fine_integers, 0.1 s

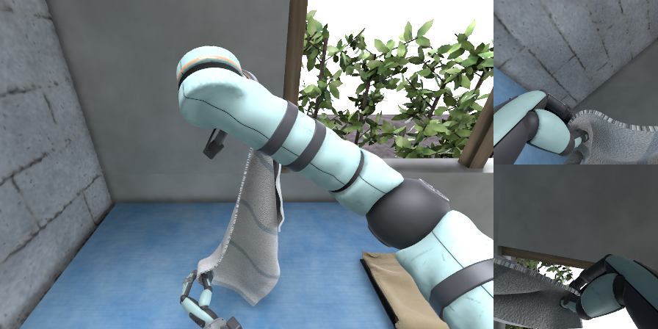R 554 -46 1375, 45 -72 -52, 89 33 31, 0, tips 16 33 104, 17 44 105, 3 38 105. L 486 109 1003, 98 -8 18, -8 -100 -2, 0, tips 14 -37 102, 18 -44 105, 8 -46 104. Base. Head 0 26. Camera 107 1 1500, 88 0 -47, 0 -100 0
55422,-4642,137468,13653,16522,-3810,0,1626,3294,10410,1750,4387,10451,347,3806,10483,48565,10941,100310,19777,-1009,23794,0,1410,-3660,10242,1787,-4406,10459,751,-4620,10423,0,0,0,16,4490

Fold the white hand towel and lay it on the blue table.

55207,-4964,137309,13765,16587,-3472,0,1977,7188,7801,1551,1930,8920,483,2475,9581,48615,11082,100807,19784,-1965,24020,0,1911,-6969,7995,1553,-1909,8954,449,-3404,9770,-1,-9,-3,20,4490
